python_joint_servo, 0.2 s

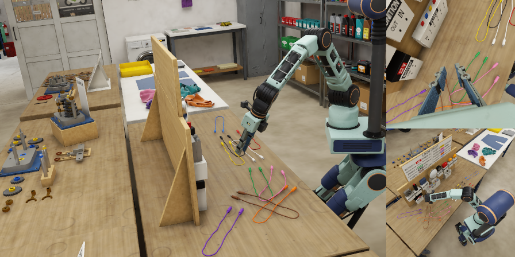R joints -52 32 0 89 -32 60 99, 469 363 183, 41 -23 -88, -49 -87 0, 28. Torso joints 293. Base. Camera 286 1905 855, 22 -91 -34, -97 -20 -10
arm.servo_j([-0.914, 0.550, 0.009, 1.547, -0.567, 1.051, 1.720])
arm.gripper.move(0.028)
torso.move(0.293)
base.move(0.000, 0.000, 0.000)

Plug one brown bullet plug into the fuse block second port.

arm.servo_j([-0.990, 0.698, -0.020, 1.418, -0.602, 1.081, 1.844])
